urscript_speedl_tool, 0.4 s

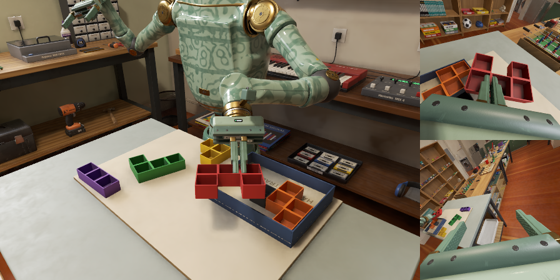R -525 139 1243, -20 42 -89, -92 23 31, 110. L 53 354 515, -2 53 -85, -100 -1 2, 5. Camera 1275, -1 48 88, 100 3 0

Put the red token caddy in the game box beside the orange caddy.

speedl(in_tool([0.000, -0.001, 0.000, 0.00, 0.00, 0.00]), a=5) # right
rq_move(0) # right
speedl(in_tool([-0.015, -0.154, -0.022, -0.60, -0.06, 0.39]), a=5) # left
rq_move(254) # left
